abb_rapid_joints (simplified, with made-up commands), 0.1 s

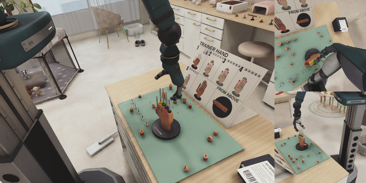R joints -9 64 94 22 53, 530 113 246, -43 42 -80, 57 -56 -60, 90, tips 15 -6 124, 21 99 125, 4 99 125. Torso joints 936. Base. Camera 465 -512 685, -7 81 -58, 99 0 -12
MoveAbsJ [-9.2,64.0,93.8,22.2,53.4], v10, fine, tool0;
g_MoveTo 89.7;
Set_thumb [14.9,-5.7,124.0];
Set_index [21.2,99.0,125.2];
Set_middle [4.3,99.0,125.4];
Set_torso [935.8];
Set_base [0.0,0.0,0.0];

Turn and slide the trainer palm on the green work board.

MoveAbsJ [-9.2,59.8,96.0,24.3,53.4], v200, fine, tool0;
g_MoveTo 87.8;
Set_thumb [14.7,-5.2,124.1];
Set_index [21.1,98.6,125.2];
Set_middle [4.1,98.4,125.5];
Set_base [0.2,0.0,0.0];
